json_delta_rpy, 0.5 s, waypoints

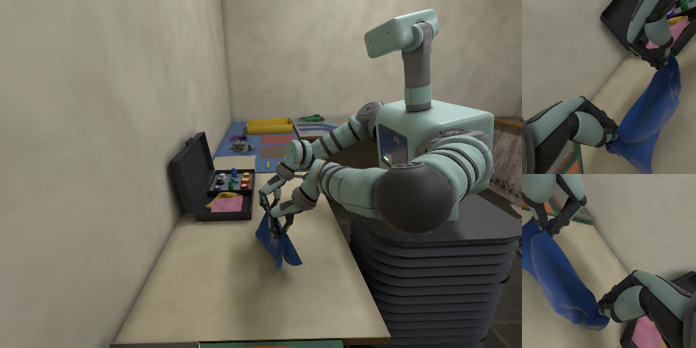R 486 11 113, 0 1 -100, 96 26 0, 0, tips 13 35 104, 18 42 105, 3 40 105. L 461 159 122, 4 -1 -100, -99 10 -4, 0, tips 11 -37 104, 18 -42 105, 2 -42 107. Base. Camera 491 771 548, 2 -93 -38, -100 -1 -4

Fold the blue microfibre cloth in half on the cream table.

{"right": {"position": {"x": -13.6, "y": -17.6, "z": 36.8}, "rotation": {"roll": -0.2, "pitch": 0.0, "yaw": -4.9}, "thumb": {"thumb_x": 6.8, "thumb_y": 38.9, "thumb_z": -26.1}, "index": {"index_x": -3.7, "index_y": -27.9, "index_z": -17.3}, "middle": {"middle_x": 0.7, "middle_y": -13.3, "middle_z": -8.5}}, "left": {"position": {"x": 7.1, "y": -8.7, "z": 31.4}, "rotation": {"roll": 0.3, "pitch": 2.0, "yaw": -2.7}, "thumb": {"thumb_x": 8.6, "thumb_y": -36.9, "thumb_z": -25.8}, "index": {"index_x": -3.8, "index_y": 27.5, "index_z": -17.5}, "middle": {"middle_x": 3.1, "middle_y": 17.7, "middle_z": -11.2}}, "base": {"forward": -0.4, "left": 0.3, "turn_left": 0.0}}
